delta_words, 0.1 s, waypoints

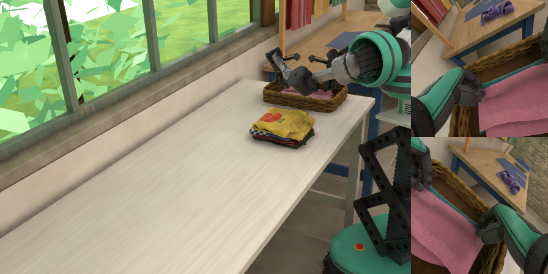R 519 826 2073, -12 99 4, 29 -1 96, 0, tips 13 44 122, 19 58 125, 3 60 126, -12 52 122, -27 53 110. L 349 825 2151, 13 99 -4, -35 1 -94, 0, tips 19 -45 122, 21 -59 126, 4 -53 124, -12 -50 122, -28 -52 109. Base. Camera 880, -3 45 89, 100 7 0

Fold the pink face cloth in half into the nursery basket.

R left 2 up 12 near 4t505522489i501485494m501489495r500500500l500501500 L left 2 up 13 near 4 tipaway 0t500479489i498519492m500505498r500500500l500499500 B500500500
